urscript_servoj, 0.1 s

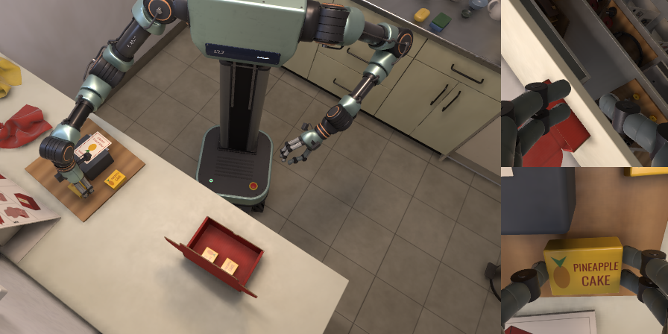R joints 14 39 77 35 -88 -68, 491 -517 58, 9 -6 -99, 50 87 0, 58, tips 0 -38 145, 12 37 147, -12 37 147. L joints -51 54 130 73 -25 -74, 296 206 104, 45 -63 -64, 0 71 -70, 25, tips 0 22 145, 12 -20 147, -12 -20 147. Torso joints 783. Base. Camera 904 46 1244, -44 2 -90, -11 99 8
servoj([0.2372, 0.6830, 1.3413, 0.6194, -1.5277, -1.1899]) # right
rq_move(139) # right
set_thumb([0.000, -0.038, 0.145]) # right
set_index([0.012, 0.037, 0.147]) # right
set_middle([-0.012, 0.037, 0.147]) # right
servoj([-0.8885, 0.9509, 2.2651, 1.2657, -0.4417, -1.2899]) # left
rq_move(205) # left
set_thumb([0.000, 0.022, 0.145]) # left
set_index([0.012, -0.020, 0.147]) # left
set_middle([-0.012, -0.020, 0.147]) # left
set_torso([0.783])
set_base([0.000, 0.000, 0.0000])

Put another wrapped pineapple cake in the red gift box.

servoj([0.2400, 0.7405, 1.4557, 0.6754, -1.6286, -1.1248]) # right
rq_move(169) # right
set_thumb([0.000, -0.029, 0.144]) # right
set_index([0.012, 0.030, 0.146]) # right
set_middle([-0.012, 0.030, 0.146]) # right
rq_move(206) # left
set_index([0.012, -0.019, 0.146]) # left
